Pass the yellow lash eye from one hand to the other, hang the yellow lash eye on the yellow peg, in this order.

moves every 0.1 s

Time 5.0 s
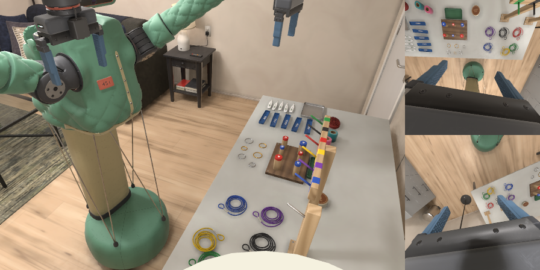C536 R432568408500600500558500581110e307534402 L565575486500600500442500418110e539542609

R500499502500500500460 L500499502500500500460
R500499502500500500460 L498503500500500500460
R500499502501501500460 L496510497500499500460
R501500503502503501460 L492522491500499500460
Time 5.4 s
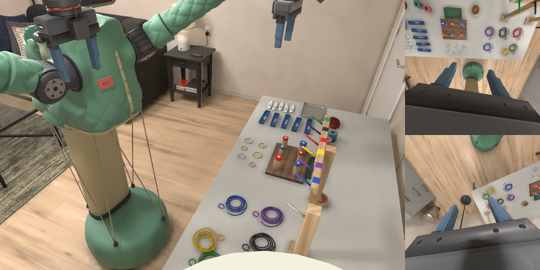C536 R432568408500600501558499581070e307534402 L564578485500600500443500418070e540543608

R502501503504504502460 L488534485500498500474e507510483
R504503503505505502500 L486542481500498500500e508511480
R504504503506506502500 L485543479499498500500e509512479
R504504504508507503500 L484544479499497500500e509513477
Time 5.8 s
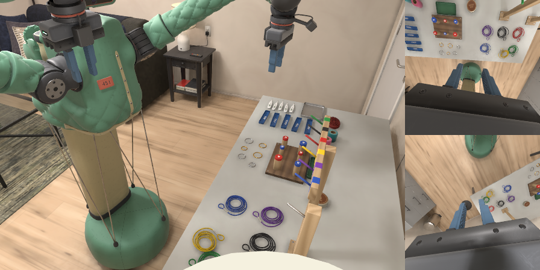C536 R434570408497599510566495575030e309533402 L558597475500600500445500416044e542547603

R504503504508507503500 L484544480e508514475
R505503504507507502500 L485544480500498500500e508515474
R505504504507508502500 L484543480499497500500e508516472
R505504505508508503500 L484544480499497500500e507516471
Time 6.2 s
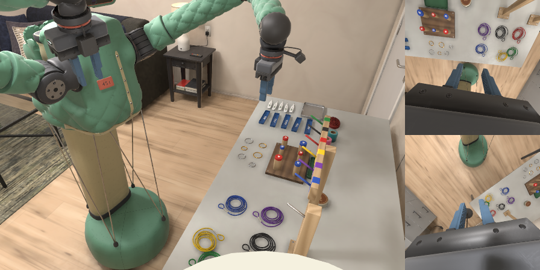C536 R436573409495597522574489566030e312532400 L551618466500600500449500414044e545551594

R505504505508507503500 L485543480499498500500e506516470
R505503504507507502500 L485543480500498500500e506517468
R505503503507507502500 L485544480500498500500e506519467
R505504504508507503500 L484545479499497500500e505520466
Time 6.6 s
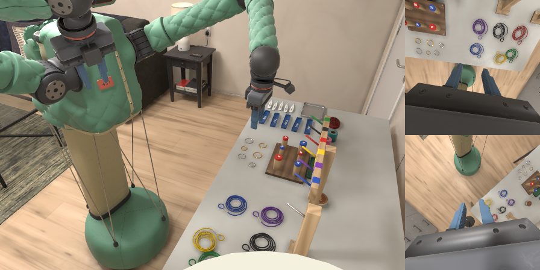C536 R439575410494594534581485556030e315533399 L544638456500600501452501412044e547557582

R505504504508507503500 L485543480499497500500e504521467
R505503504507508503500 L484544480500498500500e503522465
R505503504507508503500 L484543480499498500500e502523464
R505503505508507502500 L485543480499497500500e501524464
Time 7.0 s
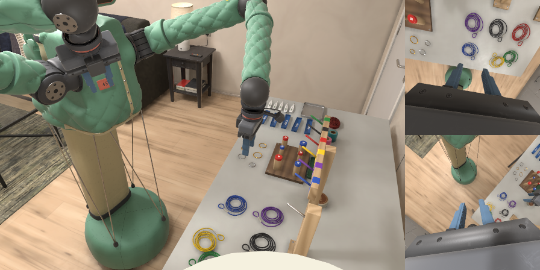C536 R441577411494589545588483545030e317533398 L538658446500600500455500411044e548565569

R505503504508507502500 L485543480e500526463
R506503503507507503500 L484545479500498500500e499528462
R506504503507507503500 L485544479499497500500e498529463
R506503505508508502500 L485545479499497500500e496529462
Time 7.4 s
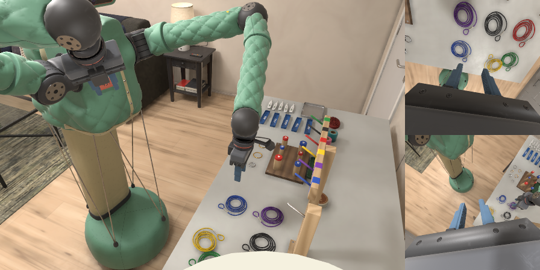C536 R444580412496583556593483533030e319534396 L531678436500600500459500409044e547574555

R505503505508508502500 L485544480e495530463
R505503504508507503500 L483543480499498500500e494532463
R506503504508507503500 L484544479499497500500e492534462
R506503504507508503500 L485545479500497500500e490536462
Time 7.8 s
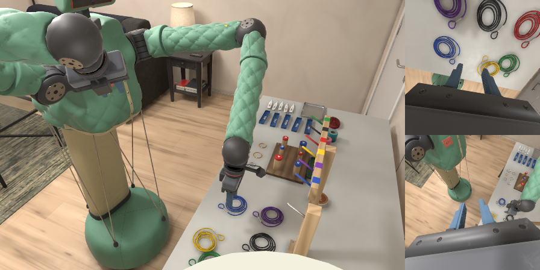C536 R447582412500575566597483520030e320536394 L524698426499600500462500407044e545585541

R506503503507507502500 L485544479500498499500e489537464
R505502503507506502500 L485542480499498499500e488536466
R504501503506506502500 L485541481499498500500e487537467
R503500503504504501500 L488533485499498500500e488533472
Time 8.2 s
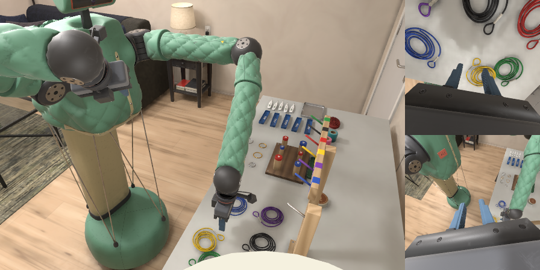C536 R449583413504569573598485509030e321538393 L518717417500600501465500406044e540598528

R502500503502502501500 L492522490e490523480
L496511495e493517486
R500498503500501500500 Le496512492
hold
